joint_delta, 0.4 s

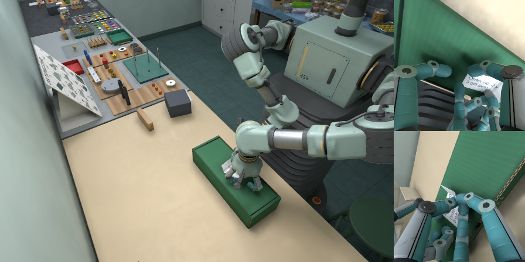R joints 110 -10 -132 120 -156 97 122, 481 7 103, 73 -13 -67, -66 12 -74, 1, tips 0 -8 146, 9 -3 145, 5 6 142. L joints 103 18 -120 91 -94 79 10, 505 86 92, -9 0 -100, 85 -52 -7, 30, tips 0 24 133, 20 -11 132, -20 -11 133. Torso joints 330. Base. Camera 891 365 805, -39 -58 -72, -82 58 -2

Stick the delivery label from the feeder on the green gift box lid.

R500500500500500499500533t500523485i463489469m520480476 L516566480580440454543501t500500500i500500501m500499500 B500500500
